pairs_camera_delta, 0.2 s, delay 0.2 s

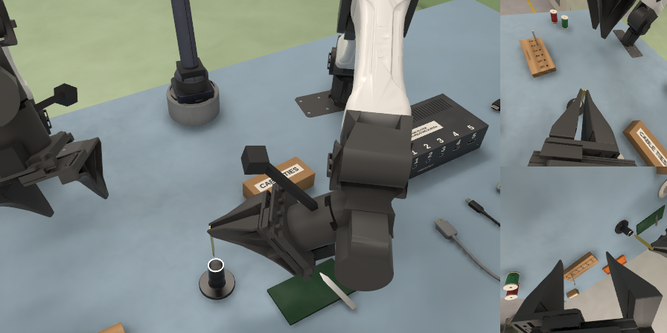R -225 42 643, 32 86 40, 95 -31 -10, 75. L -40 75 614, -82 34 45, 12 -68 72, 8. Camera 594, 1 -73 -69

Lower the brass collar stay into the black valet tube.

L: position x=-1 y=+7 z=+1 rotation rx=+0.1 ry=-0.2 rz=+0.0 grip=-5
